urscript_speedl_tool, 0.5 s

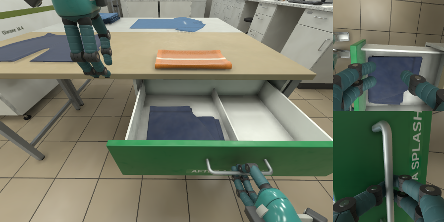R 193 347 144, 1 46 89, 1 89 -46, 0, tips 0 -5 144, 12 3 144, -12 1 146. L -137 120 278, 1 100 9, -1 -9 100, 34, tips 0 26 145, 12 -26 146, -12 -25 146. Base. Head 0 43. Camera 438, 0 68 73, 100 0 0

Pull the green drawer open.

speedl(in_tool([0.000, 0.012, -0.023, 0.00, 0.00, 0.00]), a=5) # right
rq_move(255) # right
set_thumb([0.000, 0.000, 0.000]) # right
set_index([0.000, 0.000, 0.000]) # right
set_middle([0.000, 0.000, 0.000]) # right
speedl(in_tool([0.000, 0.000, 0.000, 0.00, 0.00, 0.00]), a=5) # left
rq_move(185) # left
set_thumb([0.000, 0.000, 0.000]) # left
set_index([0.000, 0.000, 0.000]) # left
set_middle([0.000, 0.000, 0.000]) # left
set_base([0.000, 0.000, 0.000])
set_head([0.00, 0.00])
